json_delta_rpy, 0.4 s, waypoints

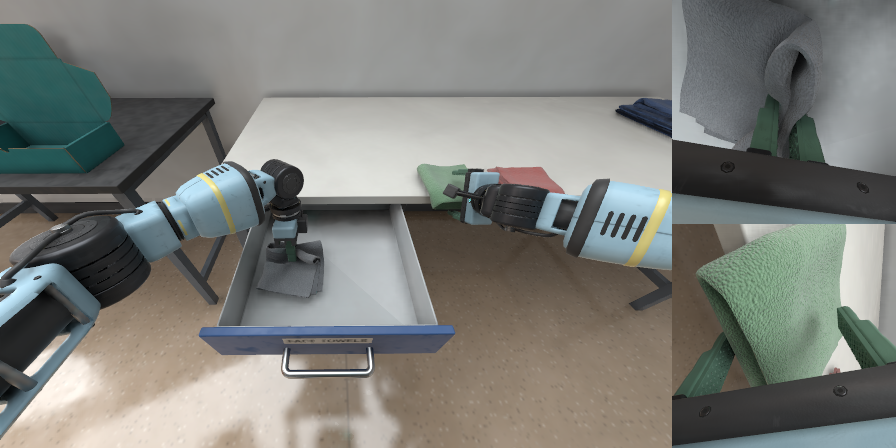R 713 -314 806, 85 2 -53, 53 0 85, 95. L 592 113 701, -21 -1 -98, 98 1 -21, 11. Base. Head 0 46. Camera 232 0 1183, 70 0 -72, 0 -100 0

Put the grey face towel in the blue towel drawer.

{"right": {"position": {"x": -4.7, "y": -0.2, "z": 6.8}, "rotation": {"roll": 0.3, "pitch": 0.0, "yaw": 0.0}, "grip": 0.64}, "left": {"position": {"x": 0.0, "y": 0.4, "z": 0.1}, "rotation": {"roll": 0.0, "pitch": -0.7, "yaw": 0.0}, "grip": 0.25}, "base": {"forward": 0.1, "left": 0.0, "turn_left": 0.0}, "head": {"pan": 0.0, "tilt": 0.1}}
